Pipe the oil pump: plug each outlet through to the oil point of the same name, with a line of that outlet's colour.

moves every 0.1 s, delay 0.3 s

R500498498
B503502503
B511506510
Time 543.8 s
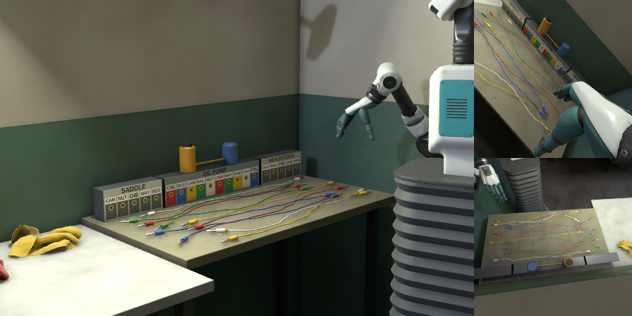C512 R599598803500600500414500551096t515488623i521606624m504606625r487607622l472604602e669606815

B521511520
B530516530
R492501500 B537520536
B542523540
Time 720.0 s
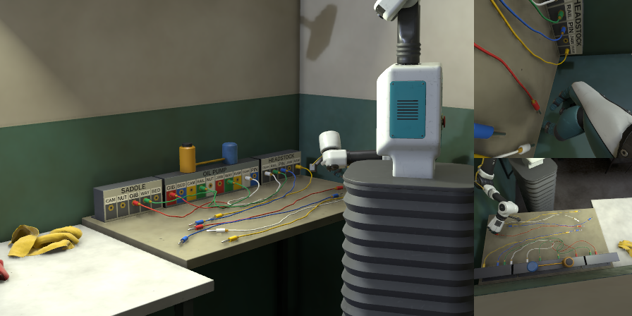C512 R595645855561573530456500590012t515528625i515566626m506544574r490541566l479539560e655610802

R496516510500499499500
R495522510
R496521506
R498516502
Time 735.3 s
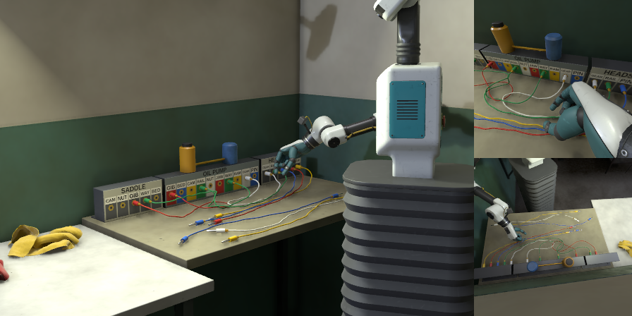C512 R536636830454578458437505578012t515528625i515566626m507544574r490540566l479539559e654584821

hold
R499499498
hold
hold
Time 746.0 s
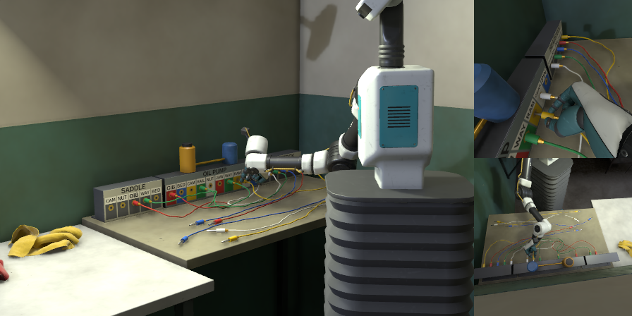C512 R505647852444571542574521564001t515535624i516557626m507545565r490542558l478541553e582612775

R501498498t500499500i500501500l500499501
R507499493501499501500t500497500i499503500
R512501487501498501500t500496500i499504500
R512500488500498500500
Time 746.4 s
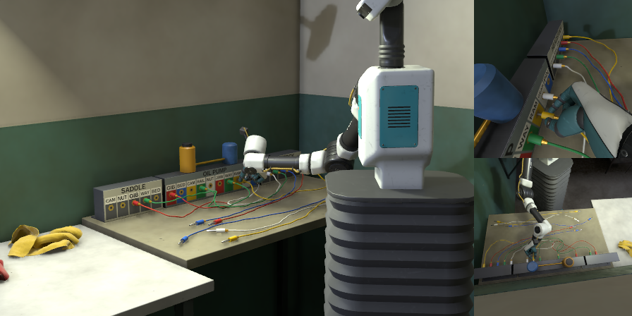C512 R504647853444571542574521564002t515534625i516559626m507545565r490542558l478541553e582612775

R506498494t500506500i501496500m499499509r500498508l501498507
Rt501514496i502486495m499499507r500498506l501499506
Rt500506500i501495500m500499507r500498506l501499506
R499498500t501511496i502489496m500500501r500500501l500500501
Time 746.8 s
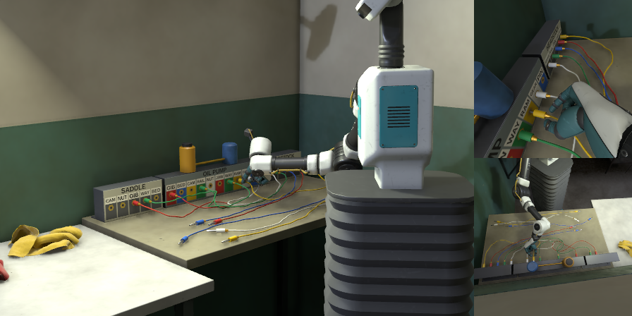C512 R508648849442570541572521566006t515531625i515561626m507544567r490542560l478540554e589612776

R499498501t502521491i504479490m500500497r500500498l500500498
R499498501t503526488i505474487m500500497r500500497l501500497
R498498501t503521492i504480491m500500497r500500497
R496498502t502516494i502485493m500500497r500500497l501501497
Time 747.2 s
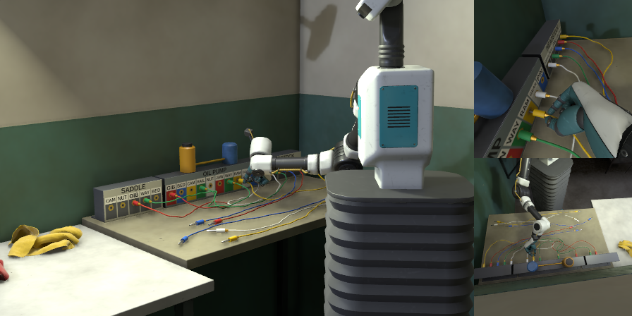C512 R508648849442571541572521566000t515538624i517554625m506543573r490540565l479539559e589612776

R494499503t502510497i502490497m500500497r500500497
R492499504t502505499i501495499m500500497l500500498
R491499505m500500497r500501498l500501498
R490499506t503506499i501493498
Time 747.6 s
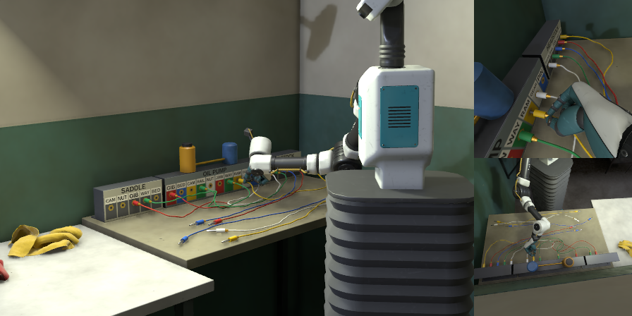C512 R507648850442571541572521566000t513539623i516553625m506544569r490540561l479540555e587612776

R489499507t503505499i501495498
R489500508t503504499i501496499r499501500
R491500506t503503499i501497499m500500501l500500501
R491500506m500500502r500500502l500499502
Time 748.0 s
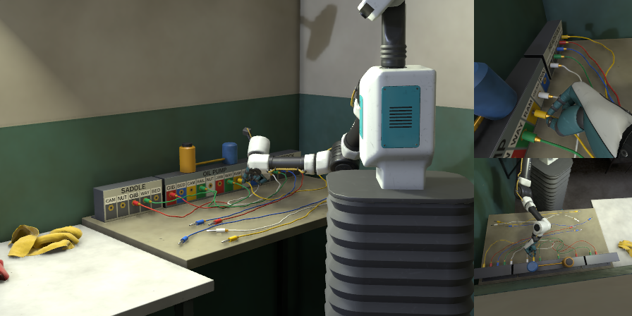C512 R505648851443571541573521566000t512538624i516554625m506544566r491541559l479541553e584612775

R490500506t503502500i500497499m500500503r500500503
R490500506m500500503r500499503l500499502
Rm500500503l500500502
hold
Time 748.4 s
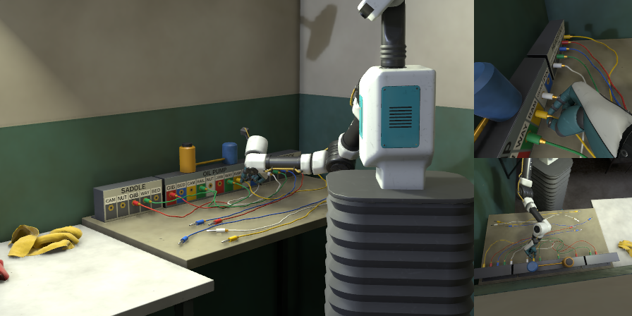C512 R504647852443571541573521565000t511537624i516554625m506544568r490541561l478540555e581612774

Ri500498500r500500501
R492500505t504502500m500500501
R497500502r500500501l501499501
R501500499t504501500m500500501r500500501
R502500498m500500501
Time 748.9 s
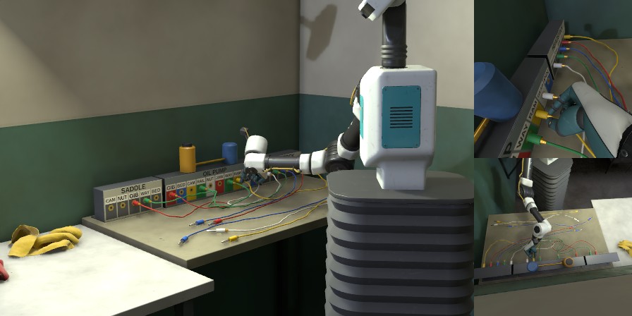C512 R504647852443571541573521565000t511537624i516555625m506544570r490541563l478540557e581612774

R501500497i500499500m500500501r500500501
Rt502500500i500502500m500500501l500500501
R499499499t502495500i499507500m500500502r500500502
Rt502492500i499511499m500500502l500500502
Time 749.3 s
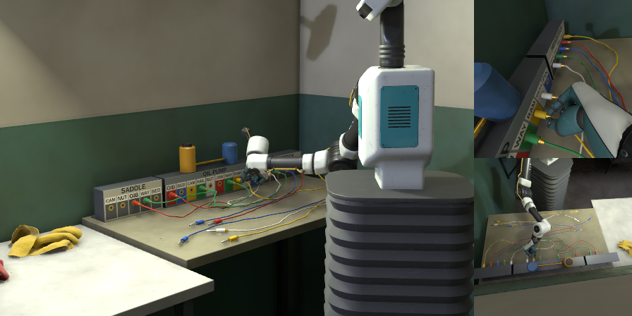C512 R505648852442571541572521566000t513536624i516554626m506544572r490541564l479539558e584612776

R499499500t502492500i499510500m500500502
Rt500495500
hold
hold
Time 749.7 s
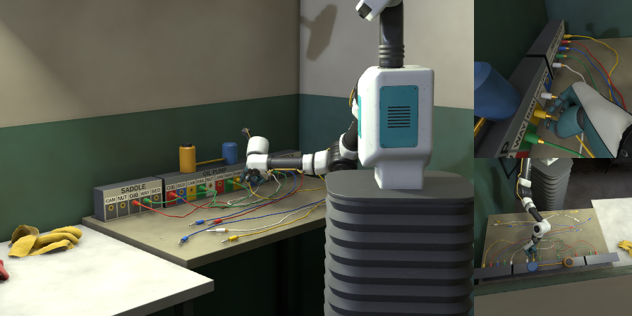C512 R505648852442571541572521566006t515531624i516561625m506544574r490540565l479539559e584612775

hold
R504489493500498500500
R506479486501494500500
R506472476501488499500
R504472467501484499500
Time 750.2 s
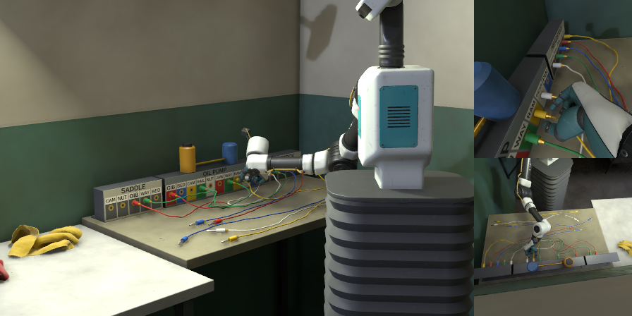C512 R505648852442571541572521566012t515528624i515565626m506544574r490541566l479539560e586612776

R500475460502481499500
R496481459502481499500
R492485457502480499500
R489489457502480499500
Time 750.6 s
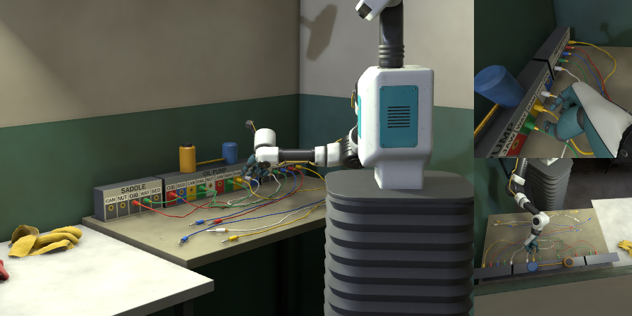C512 R507638843437570533561519577012t515528624i515565626m506544574r490541566l479539560e598606782

R488492457502480499500
R487493458502481499500
R486495459502481499500
R485497458502481500500
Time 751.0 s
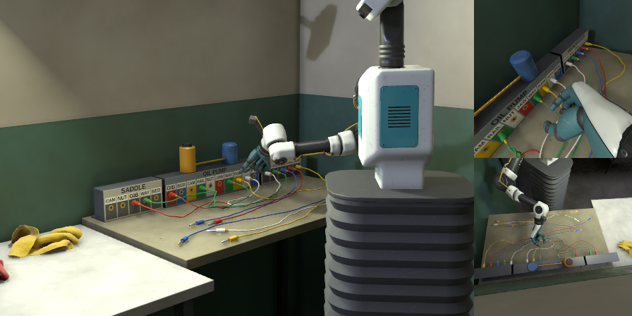C512 R503632822431571514534515593012t515528624i515565626m506544574r490541566l479539560e608597788

R485499457502481500500
R484501457502480500500
R483502458502480500500
R483504458502481500500
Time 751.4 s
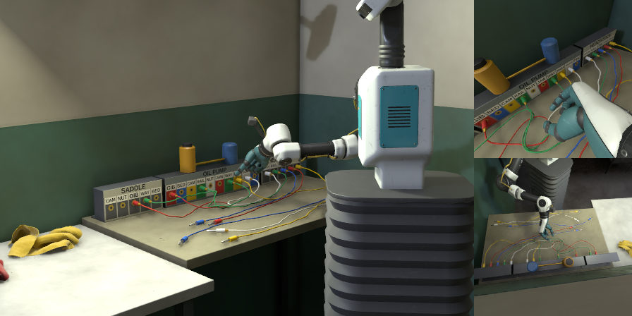C512 R497630804430571497507512599012t515528624i515565626m506544574r490541566l479539560e609606781

R483505456502481501500
R483507457502481501500
R483509458502481501500
R483511458502481501500
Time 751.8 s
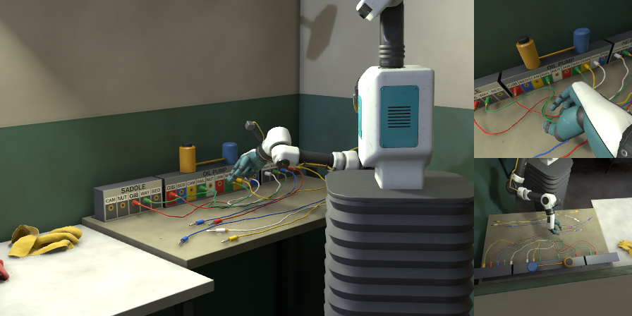C512 R491632787433572481482509598012t515528624i515565626m506544574r490541566l479539560e606616771

R484515459503481501500
R484518460502481502500
R487518467502484502500
R492516476501488501500
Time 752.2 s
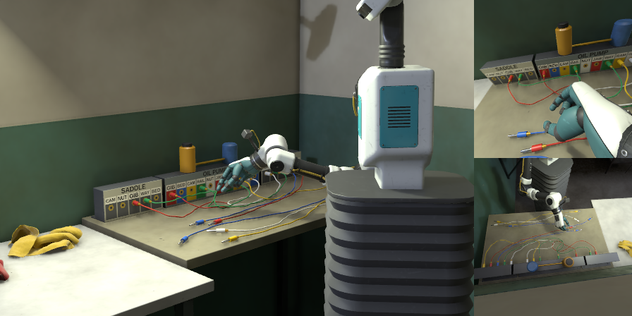C512 R484637767441572464453505588012t515528624i515565626m506544574r490541566l479539560e599629751

R496509487
R499502495500498500500
hold
hold
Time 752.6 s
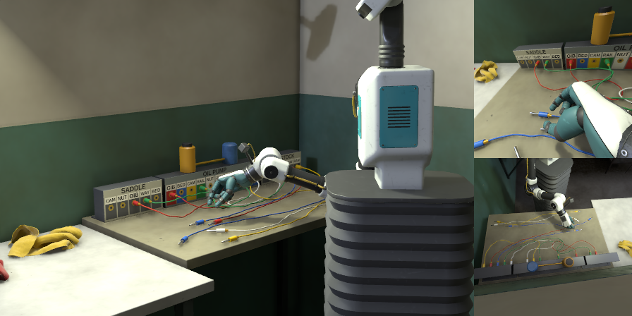C512 R479645754448572453435503576012t515528624i515565626m506544574r490541566l479539560e597632742

hold
R494501500500499500500
R487506501
R480514502500499500500
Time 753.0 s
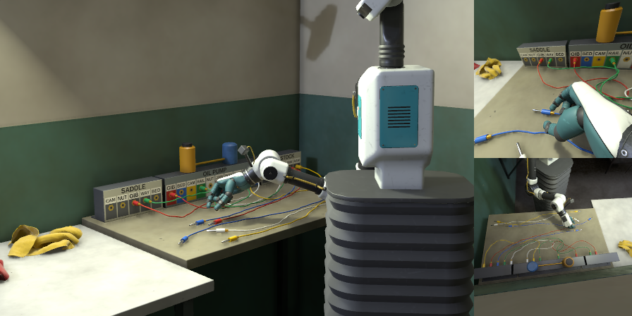C512 R479645753448572453435503576012t515528624i515565626m506544574r490541566l479539560e597632742

R478521502500498500500
R484522501
R493518500
R499512499
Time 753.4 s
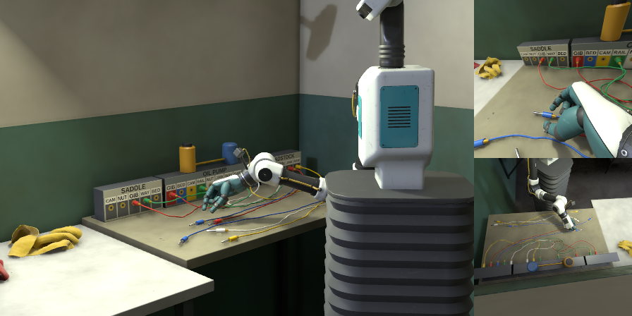C512 R473650754449572452433503575012t515528624i515565626m506544574r490541566l479539560e590632741

R501507499t500505500i500495500
R501504499
R501503499t500505500i500494500
R501502499t500504500i500494500
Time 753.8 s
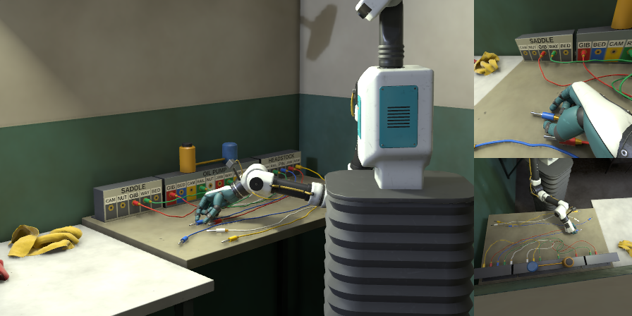C512 R469657755450572451433503574012t515528624i515565626m506544574r490541566l479539560e588633739

Rt500504500i501493500
R501501499t500504500i501493499
Rt500502499i501495498
R501500498t500506498i501492497m500500498r500500499l500500499
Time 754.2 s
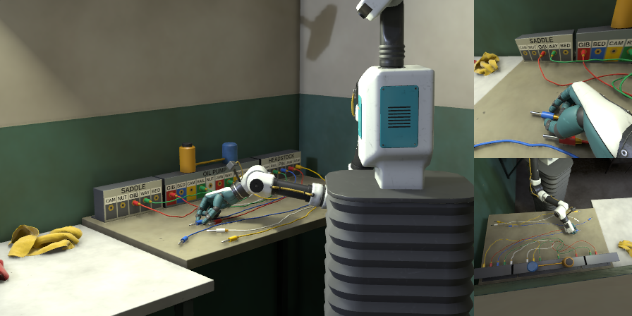C512 R469657755449571452433502574004t515533624i516560626m506544574r490541566l479539560e588633739

Rt500511496i501488495m500500497r500500497l501500497
hold
Rt501512496i502488496m500500497r500500497
Rm500500497r500500497l501501497
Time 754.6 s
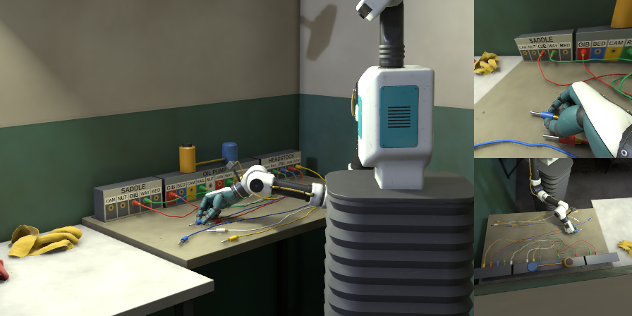C512 R469657755449572452433502574002t516534624i516558626m506544574r490541565l478539559e588633739

R500499499t501511497m500500497
R500498499
R500494500500501500500m500500497r500500497l500500498
R501488501500502500500t500508498i501492498m500500497l500500498
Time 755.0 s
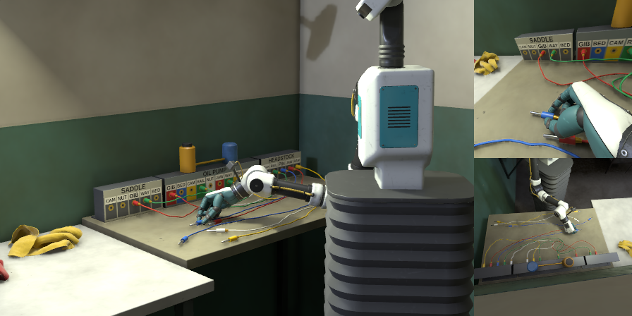C512 R470657755450572452433503574001t516534624i516558626m506544570r490540562l479540556e588633739

R504480503501505500500t500505499i500495499m500500497
R507473506501508500500r499501499l500501499
R511470512500513500500l500501500
R515470518500516500500t501506498i501494498m500500501r500501501
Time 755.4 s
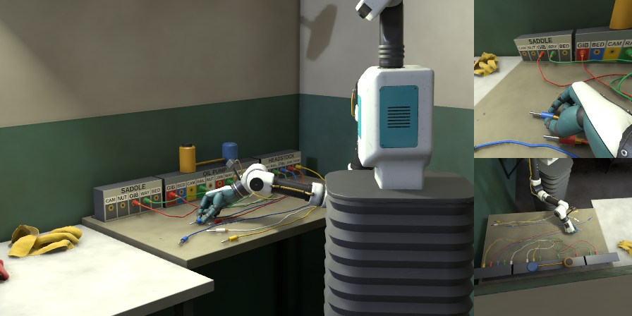C512 R470654755449572453434503575002t515534624i516558626m506544567r490540559l479540553e588633739

R518475522500518500500r500501501l500500501
R520480525501518500500t501508498i501493498r500501500
R521484528501518500500t501509497i501492497m500500499l500500499
R521486528500518500500t501510497i501490497m500501497r500501498
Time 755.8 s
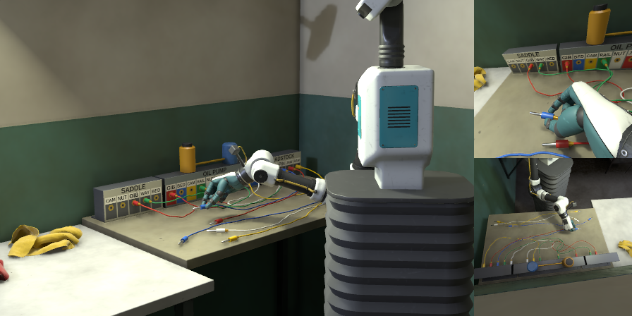C512 R475643762440572464451503587002t515533624i516558626m507544566r490541559l478541553e592632741

R521489529500518500500t501511497i502489496m500500497r500501498l500501498
R521491531501518500500t501512497i502488496m500501498r500501498
R522492531501518500500m500500499
R522493532500519500500
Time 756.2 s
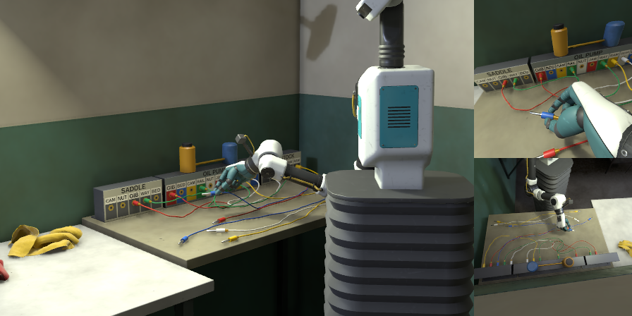C512 R483636775433572482476502597002t515534624i516558626m507545565r490542558l478541552e597630748

R522496533500519499500t501508497i501492497m500500499
R522497534501518499500t501509497i501491497
R523498536501518500500t501508497i501492497
R523499536500518500500t501506499i501495499m500500501
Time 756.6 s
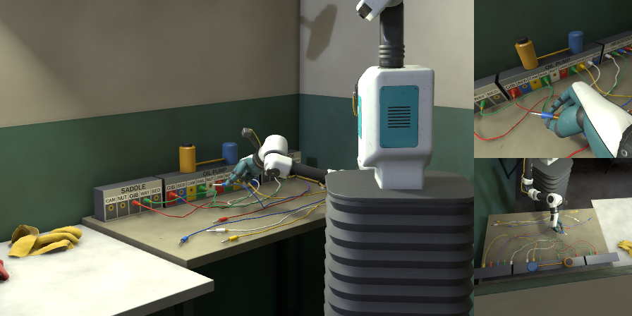C512 R492634788430572498500502600002t515534624i516557626m507545564r490543556l478542551e601627755

R523500537500519499500m500499502r500499501l501499501
R523500539501519499500m500499503r500499502l501499502
R523502540501519499500i501494498
R523503541500518500500
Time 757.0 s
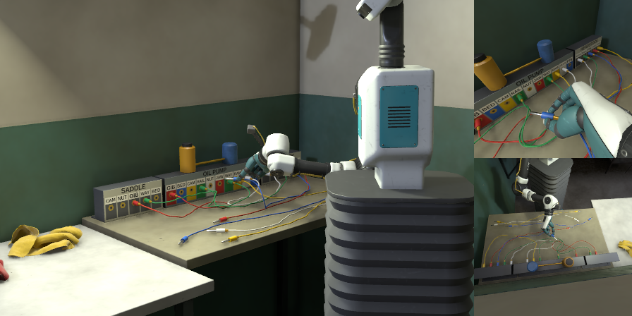C512 R503634806433572519529501596003t515534624i516558626m507545563r490543556l478542551e605618769

R523505542500518500500
R522506543500517499500
R521507544500516499500
R519508544501515500500t500507498i501493498m500500501
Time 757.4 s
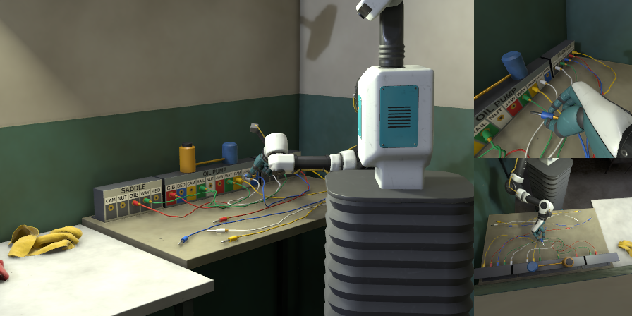C512 R513635825441572537554501584002t516534625i516558626m507544566r490542558l479541553e607609779

R518511545501510500500t500508497i501492497m499500500
R515512544500505499500t500509497i501491497m500500499r500500499l500501499
R511513537t501510497i502490497m500501498r500501498
R505512529500501500500t501511496i502489496m500501497l500501498
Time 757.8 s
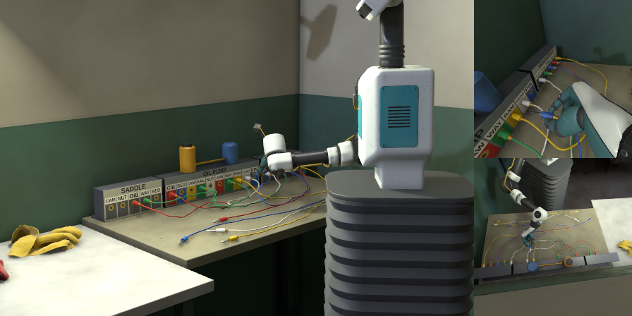C512 R522639845451572549572501570002t516534625i516558626m507544566r490542558l479541553e605603784

R499510519t501512496i502488496
R496507510
R497503503i501489496r500500499
R499500500t501508498i501492498
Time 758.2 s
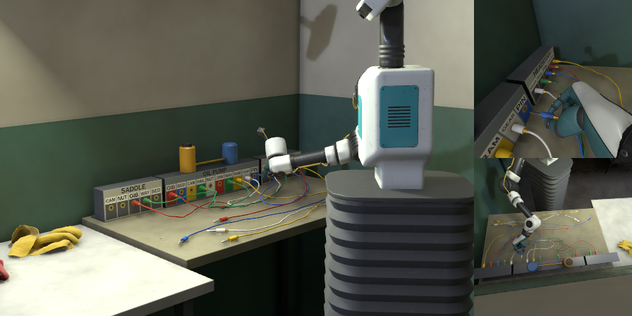C512 R526645861453572551574500567002t515534624i516558626m506545564r490543557l478542552e601604784

Rt501505499i501495499m500500501r499500500l500500501
Rm500499502r500499502l500499502
Rm500499503
R499498500t500506498r500499502l501499502
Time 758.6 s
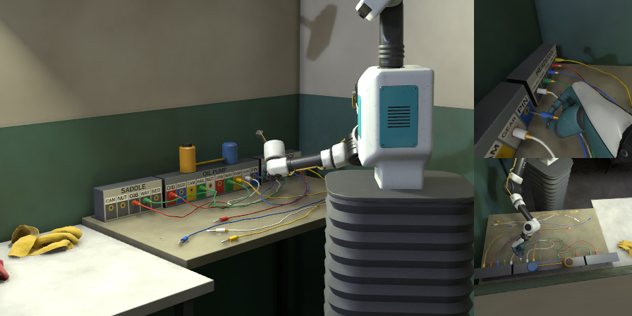C512 R525647863453572551574500568002t515534624i516558626m506545563r490543556l478542551e599605783

R498497501
R497497502
R497498502
R497499502
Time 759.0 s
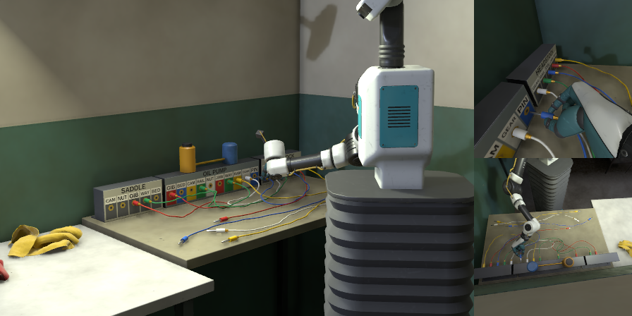C512 R525647863453572551574500568002t516534624i516558626m506544566r490542558l478541553e599605783

R497498502
R497497502
R498498502
R498498501
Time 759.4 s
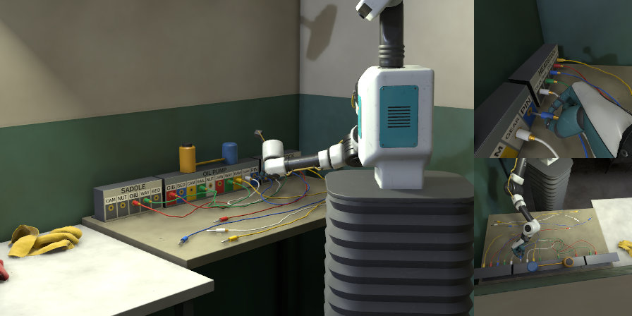C512 R524647864453572551574500568002t516534624i516558626m506544566r490542559l479541554e596606782

hold
hold
hold
R499498500t501510497i501489496m500500501r500500501
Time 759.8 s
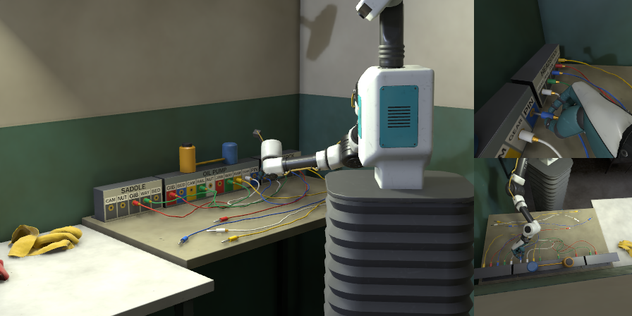C512 R523647865453572551574500568002t516534624i516558626m506544566r490542559l479541554e595607782

R498498502t502517494i503482493r500501500
R495499504t502521492i503479491m500500499r500501499l500501499
R494499504m500500497r500501498l500501498
R494499503t502521492i503479491r500501497
